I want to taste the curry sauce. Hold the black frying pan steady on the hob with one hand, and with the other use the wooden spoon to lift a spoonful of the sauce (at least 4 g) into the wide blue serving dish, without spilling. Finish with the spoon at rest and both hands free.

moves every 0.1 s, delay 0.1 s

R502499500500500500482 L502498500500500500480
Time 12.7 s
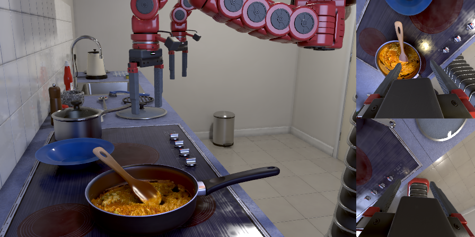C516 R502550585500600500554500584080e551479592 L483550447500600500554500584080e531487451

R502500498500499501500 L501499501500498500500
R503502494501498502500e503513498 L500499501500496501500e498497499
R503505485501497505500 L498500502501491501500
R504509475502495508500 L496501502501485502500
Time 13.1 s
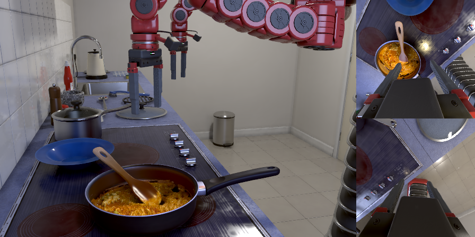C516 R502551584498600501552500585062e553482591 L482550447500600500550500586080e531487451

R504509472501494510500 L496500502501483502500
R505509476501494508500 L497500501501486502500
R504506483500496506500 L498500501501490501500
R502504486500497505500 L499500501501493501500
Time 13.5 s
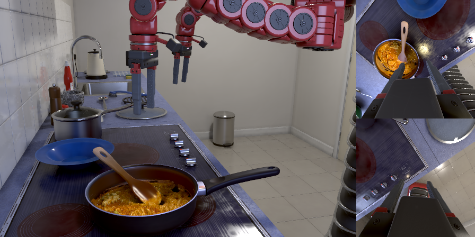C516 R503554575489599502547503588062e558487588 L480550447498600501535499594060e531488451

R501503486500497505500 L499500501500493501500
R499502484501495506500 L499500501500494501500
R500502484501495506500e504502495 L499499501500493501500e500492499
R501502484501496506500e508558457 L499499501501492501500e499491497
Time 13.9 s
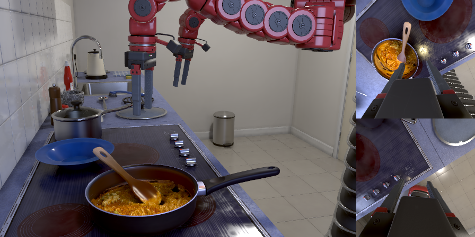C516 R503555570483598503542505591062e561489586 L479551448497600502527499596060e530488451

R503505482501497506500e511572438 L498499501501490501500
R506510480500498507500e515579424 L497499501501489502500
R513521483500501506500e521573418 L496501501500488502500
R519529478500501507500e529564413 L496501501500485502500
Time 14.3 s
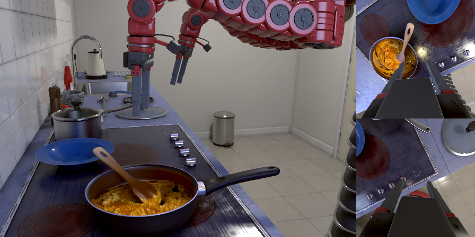C516 R499553562472596502534508594062e564504571 L478551448495600502515499599060e530487451

R522533469502497509500e537554412 L495501502501481502500
R518529459504493512500e539542420 L494501502502478503500
R511521454506491514500e537534432 L493502502502476503500
R509517452506491515500 L492502503502476503500
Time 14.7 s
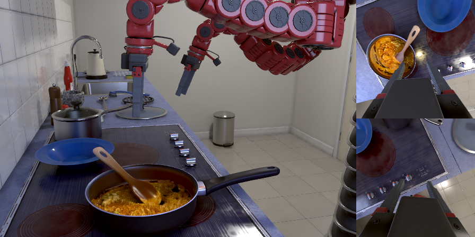C516 R504563550460592500527511596062e577519544 L475552448492600502491497600060e530488451

R509514451505491515500 L492503503501476503500
R512513449505490515500 L492503503501476503500
R513509448505490515500 L492503503501476503500
R515508445504490515500 L492504502502475504500
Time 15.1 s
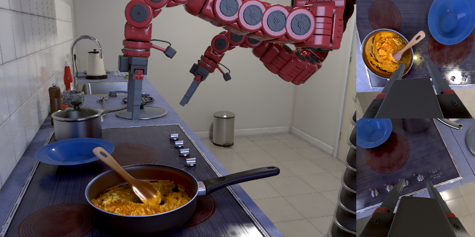C516 R507567533445584499514510598062e592526529 L472554449489599501463495593060e529490453

R515506445504491515500 L492504502502476504500
R515506445503491515500 L492505501502476503500
R516506445504491515500 L492505502501476503500
R516505445503490515500 L492505502501475503500
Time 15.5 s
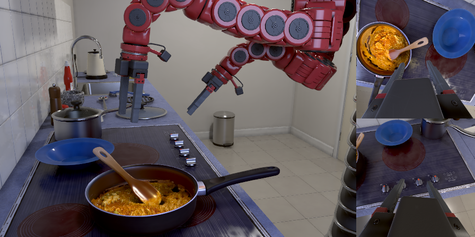C516 R512570514432574496502508600062e606533519 L469556450485599500439491579060e528492454

R517506445503491514500 L492505502501475503500
R518503445502492513500 L493505502502476503500
R520503446502493511500 L492505502502476503500
R522502447501494509500 L492505501502476503500
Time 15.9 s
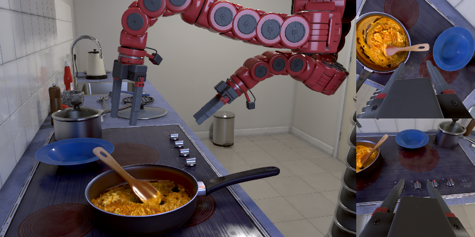C516 R516571498424564491492504600062e615537515 L466558450483599497421488560060e527494456

R525502449501495507500 L492505501501476503500
R526501449501496506500 L493506502501476503500
R527500449501497505500 L493506502501476503500
R526499450501497504500 L493507502502475503500
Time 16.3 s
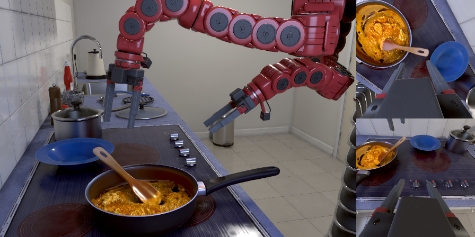C516 R524572481419558488487502599062e623542510 L463560450481598494408485535060e525496458

R526499449500497504500 L493508501501476503500
R526499450500497503500 L493509502501476503500
R528501450500498503500 L493509502501476503500
R529500451500498502500 L493508502502476503500
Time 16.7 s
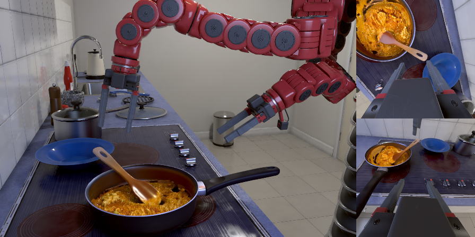C516 R534573461417554487484500599062e627545504 L460564451481598490402481504060e522500462

R529500451e500501478 L493508501502476503500e491506507
R529501452 L493507501501476503500e490506508
R530501451 L493507501501475503500
R529501453 L493507502501476503500
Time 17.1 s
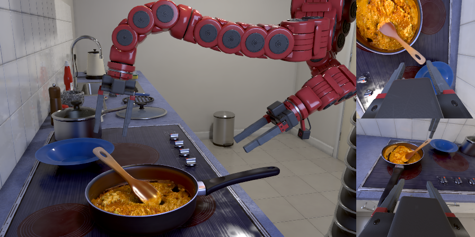C516 R543573444416553486483500599062e627544496 L457567451481597486406478475060e519503465

R527501458 L493508501501477503500
R522499467 L494507502501481503500
R517499476 L496505501501485502500
R511500486 L499502501500491502500
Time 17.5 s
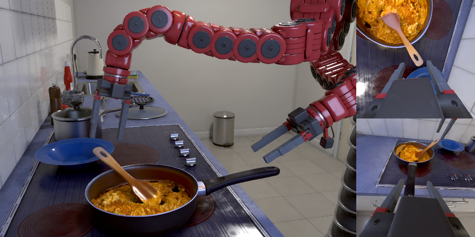C516 R550574432416553486483500599062e626539489 L454570451482597484414476454060e517505468

hold
hold
R502499500 L502498500500500500500
hold
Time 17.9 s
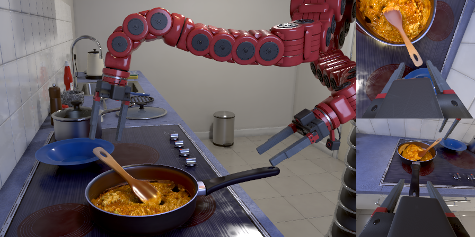C516 R552574430417553486483500599062e626536487 L454571452482597483417475450060e516507469

hold
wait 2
R502498501 L502498501
R503498501 L503497500
R503498501
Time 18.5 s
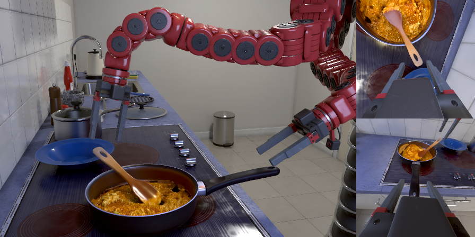C516 R552574430417553485483500598062e626536487 L454571452482597483417476450060e516507469

L503497500
hold
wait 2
R500505500 L500505499
R498512500 L499512498
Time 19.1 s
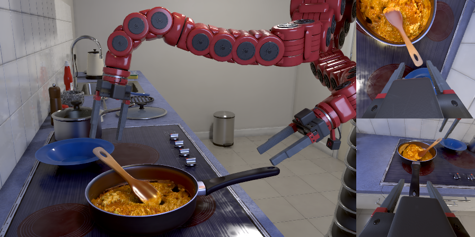C516 R552574430417553485483500598062e626536487 L454570452482597483417476450060e516507469

R494523499 L496523496e494508496
R491529499 L495530495e493511495
R491529499 L499531497500501499500e494510496
R494524500500500500467 L506528501499502497500
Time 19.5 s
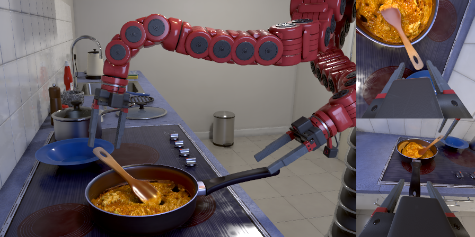C516 R550582429417553486483500599062e623538486 L453579450483597483417476450060e514510468

R497512500 L517517508499504494500
L526507514498505490500
L532500518498507486500
L534496520498508483500
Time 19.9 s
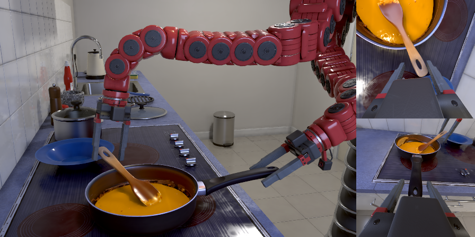C516 R548587429417553486483500599062e622539485 L458585453489598482413482454060e514511470

L534494520498509482500
L534494519499509481500e488480514
Re499498498 L530494515499508483500e487479511
Re499499498 L524494510499506487500e488480509
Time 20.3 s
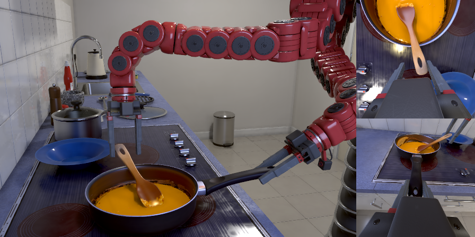C516 R548587429417553486483500599033e622539485 L467584459505598480407497462060e513507473

Re499499498 L516496507499503492500e492489507
R501499500500500500495
hold
L503499500
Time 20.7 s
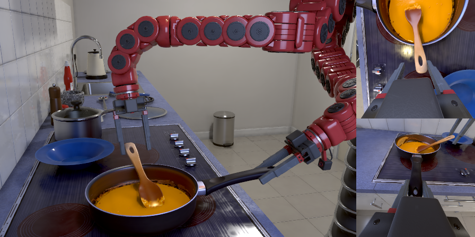C516 R548587429417553486483500599033e622538485 L473583461515597479406508467060e510502476

hold
hold
hold
hold
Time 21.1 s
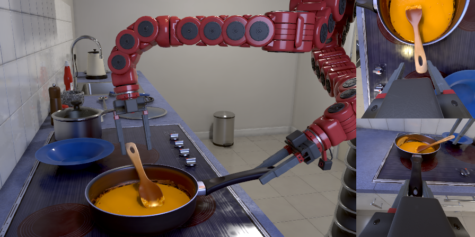C516 R548587429417553486483500599033e622538485 L473583461515596479406508467060e510502475

hold
hold
hold
hold
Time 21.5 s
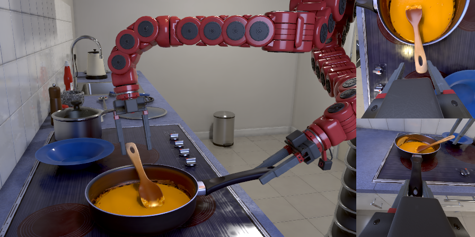C516 R548587429417553486483500599033e622538485 L473583461516596479406508467060e510502475

hold
hold
hold
hold
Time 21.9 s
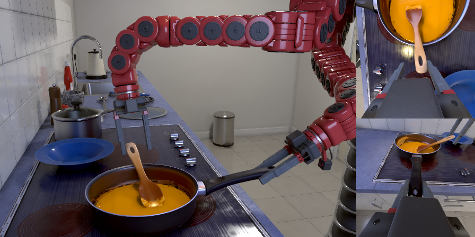C516 R548587429417553486483500599033e622538485 L473583461516596479406508467060e510502475

hold
hold
hold
L497502495498498500500
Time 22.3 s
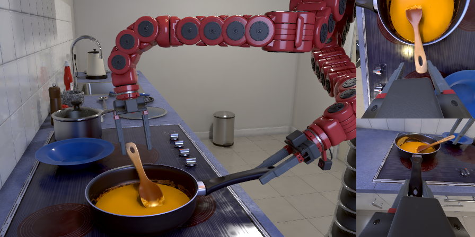C516 R548587429417553486483500599033e622538485 L473583461516596479406508467060e510502475

L493504489495495501460
L493504490495495501460
L496501494497497501460
L499499499499499501460
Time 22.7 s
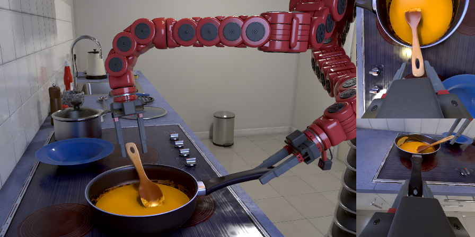C516 R548587429417553486483500599033e622538485 L471585458516596476407506463033e507503477

L501498499
hold
hold
hold
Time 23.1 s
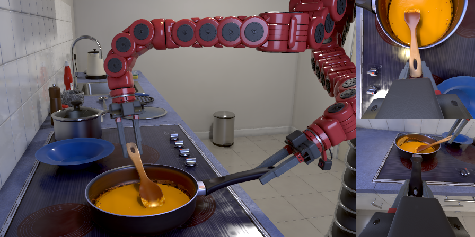C516 R548587429417553486483500599033e622538485 L471585458516596475408506462029e507503477

hold
hold
hold
hold
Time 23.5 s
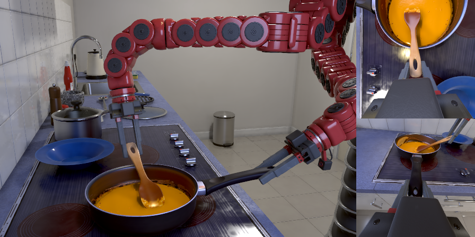C516 R548587429417553486483500599033e622538485 L471585458516596475408506462029e507503477

hold
hold
hold
hold
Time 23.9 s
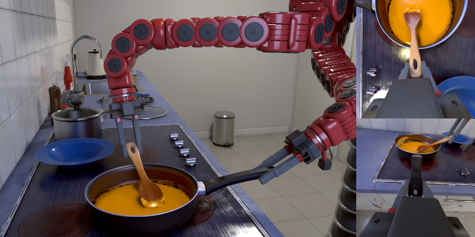C516 R548587429417553486483500599033e622538485 L471585458516596475408506462029e507503477

hold
hold
hold
hold
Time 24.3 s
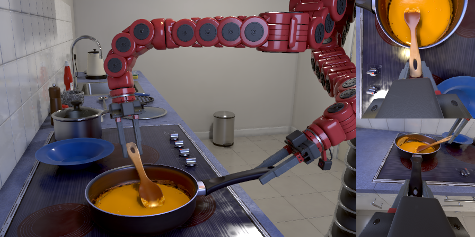C516 R548587429417553486483500599033e622538485 L471585458516596475408506462029e507503477

L501484506503500502500
Re498498497 L499470513506499505500e510481492
Re498498498 L497461523510498508500e517474486
L499465528513497510500e520479485
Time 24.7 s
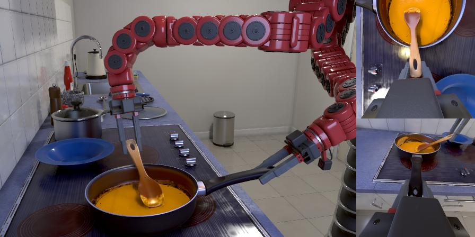C516 R548587429417553486483500599033e622538485 L470579460512597479407503462029e511498475

L500477524513498509500
L502489514511498507500
L505500502
L508507492502499501500
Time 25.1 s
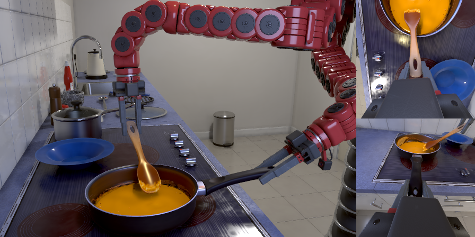C516 R548587429417553486483500599033e622538485 L469572468503600492408499460029e517497470

L511516481494500497500
L514523471488500495500e494507504
L513523461486500494500
L510517454488500496500
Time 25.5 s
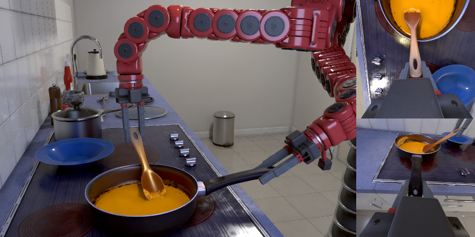C516 R548587429417553486483500599033e622538485 L473578461506599486409500460029e516499469

L509513448490500496500
L506508450492500498500
L499496472496502499500
L491481500501503501500
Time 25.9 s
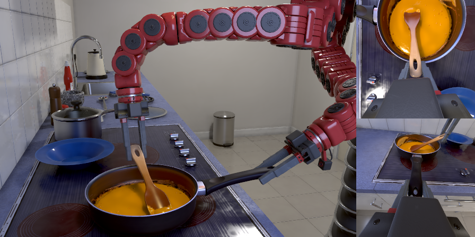C516 R548587429417553486483500599033e622538485 L475584444511596476409500459029e514499465

R502499501500499500500 L481469526506505503500
L475468540509506503500
Re498500501 L470474549512507504500e485495514
R501499500 L469481550512507504500e482498516
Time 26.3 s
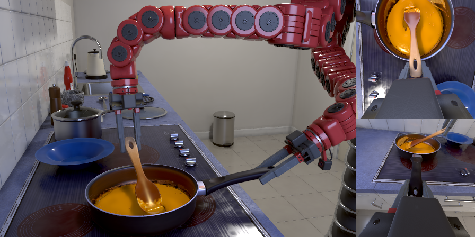C516 R548587429417553485483500598033e622539486 L468575452507598481406500465029e511496469

L475491539510506504500
L484498523507504503500
L495504504504502502500
L501508492501501501500
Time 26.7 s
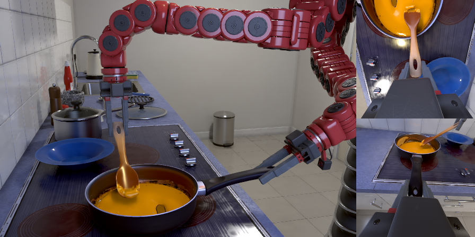C516 R548587429417553485483500598033e621538485 L460572464502600492404500471029e508497472

L507516479494500498500
L511523470487500496500e494508505
L517523463485500496500e499506502
L522518458487500497500e506504492
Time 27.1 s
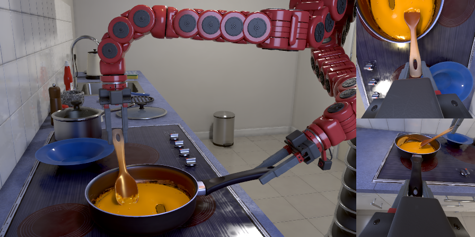C516 R548587429417553485483500599033e621538485 L462578457505599485404500471029e507499472

L527513454490500498500e513503482
L527508457492500498500e514504481
L518496480497500499500e513505487
Re498498498 L505481507502499501500e509500496
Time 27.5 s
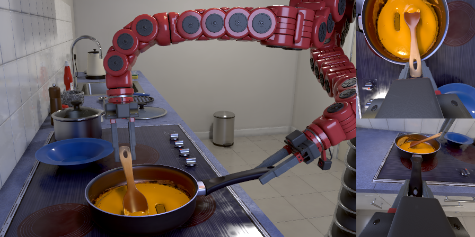C516 R548587429417553485483500599033e621538485 L470584442508596474404500471029e512500466

L494469533507498503500
L491467548510497503500
L487471557512497504500e497492513
L487480560514497503500e492486513
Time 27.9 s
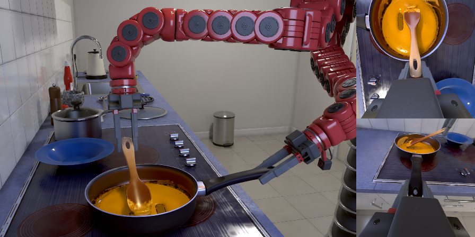C516 R548587429417553485483500598033e621538485 L468575452505598481405499469029e514498468

L491490549512498503500e494489509
L495497531509498502500e497495502
L500502511
L504507495501499500500
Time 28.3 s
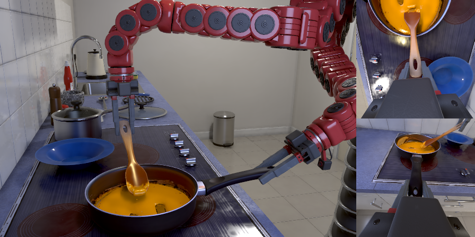C516 R548587429417553485483500598033e621538485 L465571466502600492406500467029e512495471

Re498499499 L508517480493500498500e498510500
L512525469486500496500
L515524460485500496500
L518517454487500496500e502506492
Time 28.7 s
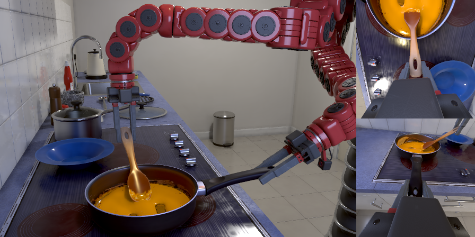C516 R548587429417553485483500598033e621538485 L467578460505599486406500466029e511498471

L519512449490500497500
Re499501500 L520512450491500497500e506512483
L517513459490500497500e501515492
L512515472488500496500e497516501
